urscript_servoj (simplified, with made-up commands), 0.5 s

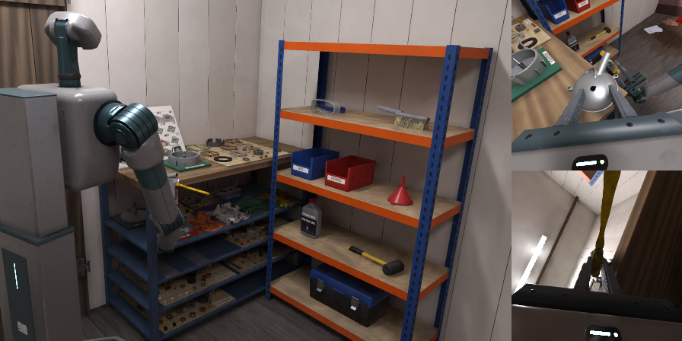R joints 27 -5 -66 35 -142 -95 -80, 582 68 858, 46 26 85, 48 74 -48, 21. L joints 86 64 -115 127 -144 24 40, 562 191 904, 50 -58 -64, -78 -63 -4, 58. Torso joints 715. Base. Camera -822 -1152 1470, 84 47 -28, 50 -86 4
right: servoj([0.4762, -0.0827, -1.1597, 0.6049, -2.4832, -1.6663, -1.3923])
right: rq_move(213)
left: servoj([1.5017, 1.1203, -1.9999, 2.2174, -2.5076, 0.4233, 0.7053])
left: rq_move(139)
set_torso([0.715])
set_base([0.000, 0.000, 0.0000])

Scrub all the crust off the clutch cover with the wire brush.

right: servoj([0.4790, -0.0837, -1.1626, 0.6068, -2.4803, -1.6607, -1.3966])
right: rq_move(254)
left: servoj([1.5162, 1.0994, -2.0386, 2.1941, -2.4461, 0.4053, 0.6889])
left: rq_move(140)
set_torso([0.714])
set_base([0.000, 0.000, -0.0001])
